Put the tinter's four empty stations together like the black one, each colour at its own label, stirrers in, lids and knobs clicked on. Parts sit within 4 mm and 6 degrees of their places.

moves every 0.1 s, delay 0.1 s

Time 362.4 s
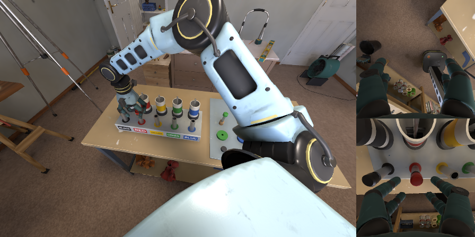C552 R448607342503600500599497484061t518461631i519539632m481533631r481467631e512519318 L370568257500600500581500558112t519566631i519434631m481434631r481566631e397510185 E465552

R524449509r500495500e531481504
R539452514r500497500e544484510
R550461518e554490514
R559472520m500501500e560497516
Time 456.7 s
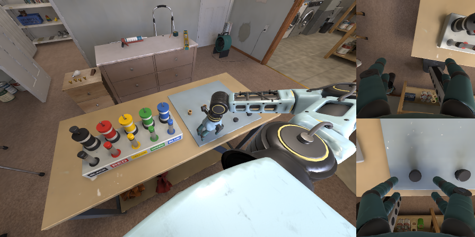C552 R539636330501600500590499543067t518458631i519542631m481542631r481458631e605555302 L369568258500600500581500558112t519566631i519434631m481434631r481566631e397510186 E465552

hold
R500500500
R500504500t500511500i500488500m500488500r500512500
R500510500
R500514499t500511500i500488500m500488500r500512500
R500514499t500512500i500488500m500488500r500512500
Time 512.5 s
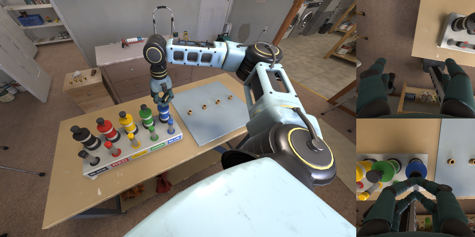C552 R482595348500600503590499543000t518496630i519506630m481505630r481495631e558545337 L369569258500600500581500558112t519566631i519434631m481434631r481566631e396510187 E465552

hold
hold
hold
hold
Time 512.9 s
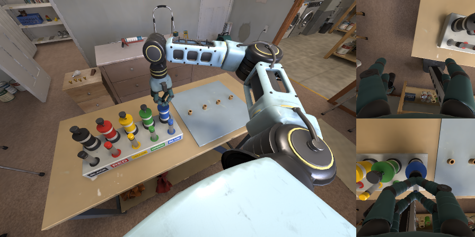C552 R482595348500600501590499543000t518496630i519506630m481505630r481495631e558545336 L369568258500600500581500558112t519566631i519434631m481434631r481566631e397510186 E465552

R501489499
R503476499499500500500t500507496i500486493m500487492r500514492
R509461500t500486501i500509500m500510500r500490500
R518454501t500466502i500531502m500532502r500468502
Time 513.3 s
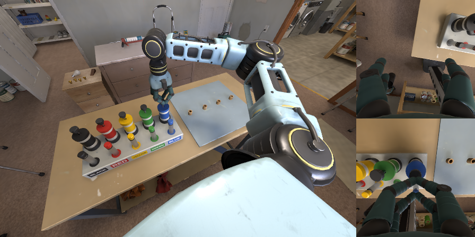C552 R483590347500600501590499543000t518495630i519506630m481506630r481495630e558544335 L370568257500600500581500558112t519566631i519434631m481434631r481566631e397510185 E465552

R532460502t500464501i500536501m500536501r500463501
R544470504
R549481505
R546488505
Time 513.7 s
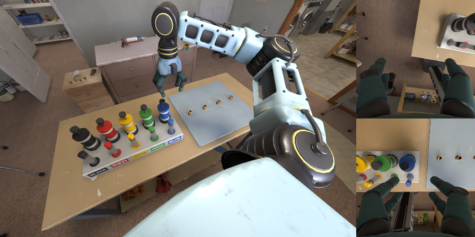C552 R494577349500600501590500543064t518459631i519539631m481539631r481461632e565541334 L370568257500600500581500558112t519566631i519434631m481434631r481566631e397510186 E465552

R536492504i500503500
R526494502e517499492
R515497501m500501500
hold
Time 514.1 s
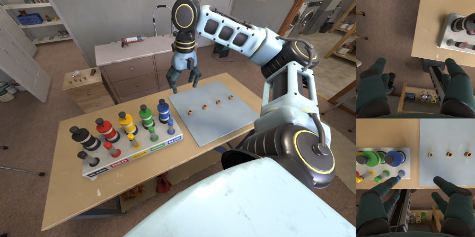C552 R505575350500600501590500543069t518457631i519543631m481542631r481457631e575543330 L369568257500600500581500558112t519566631i519434631m481434631r481566631e397510186 E465552

hold
hold
hold
hold
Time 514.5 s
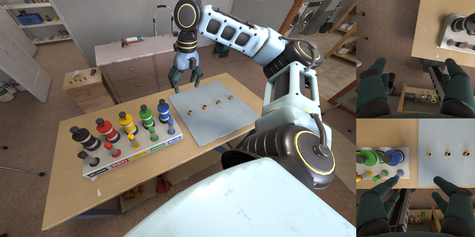C552 R506575350500600500590500543070t518457631i519543631m481543631r481457631e576542329 L369569257500600500581500558112t519566631i519434631m481434631r481566631e397510186 E465552

hold
hold
hold
hold
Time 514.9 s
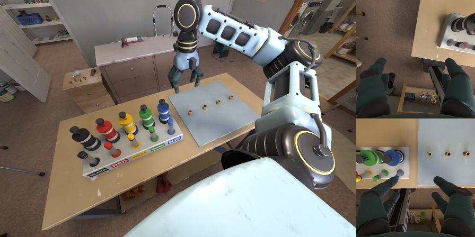C552 R506575350500600500590499543070t518457631i519543631m481543631r481457631e576542329 L369569257500600500581500558112t519566631i519434631m481434631r481566631e397510186 E465552

done
